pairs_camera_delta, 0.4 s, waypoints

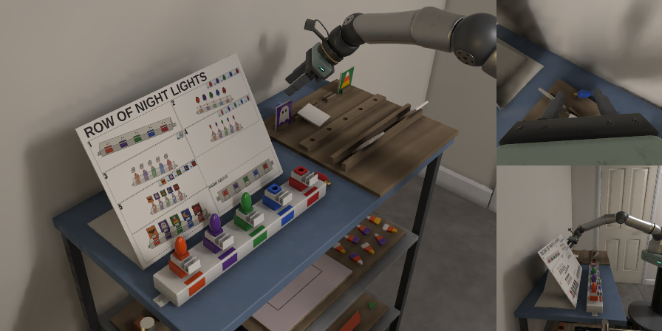R 111 -212 1505, -70 54 46, 9 -57 82, 58. Base. Camera 1703, 0 -80 -61

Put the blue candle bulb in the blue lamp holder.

position x=-25 y=+52 z=+48 rotation rx=+1.6 ry=-2.8 rz=+0.3 grip=+1 | base forward=+0 left=+0 turn_left=+0.0
